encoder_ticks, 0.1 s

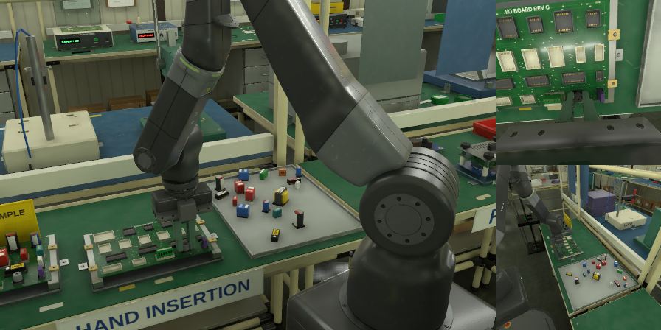R joints -32 47 102 0 30 41, 454 168 45, 0 0 -100, -17 -99 0, 13. Torso joints 497. Camera -296 487 588, 77 -48 -42, -53 -85 -1
1686,2586,3212,2048,2393,2520,13,497

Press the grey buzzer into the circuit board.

1686,2580,3211,2048,2400,2519,28,497
